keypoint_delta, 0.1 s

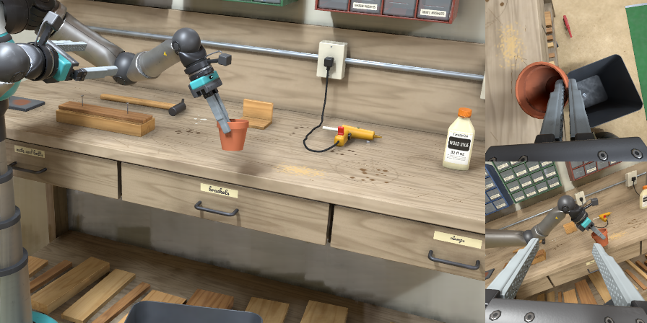R -282 307 1325, 48 14 87, 77 40 -49, 80. L -14 517 1553, 47 86 -18, -40 2 -92, 6. Camera 661, 2 36 93, 100 -5 0

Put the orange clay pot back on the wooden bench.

R500500500 L510499544503504526497501515
